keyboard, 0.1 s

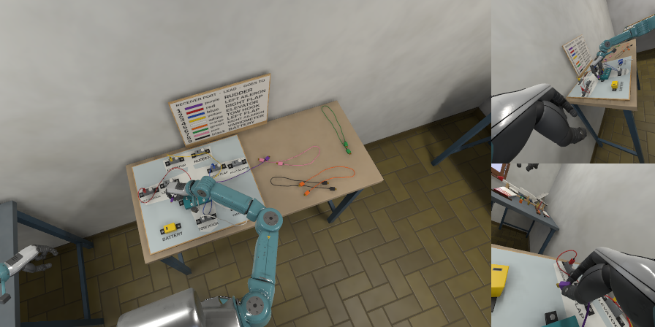R -342 1277 446, -35 93 -7, -89 -31 35, 0, tips 16 35 124, 17 55 126, 7 45 62. L -704 1115 163, 30 95 6, -36 17 -92, 15, tips 15 -26 124, 15 -68 125, 7 -44 75. Base. Camera 1356, -2 90 43, 100 2 0

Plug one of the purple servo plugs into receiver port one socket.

R> d3 r1 w1 i3 q3 l1
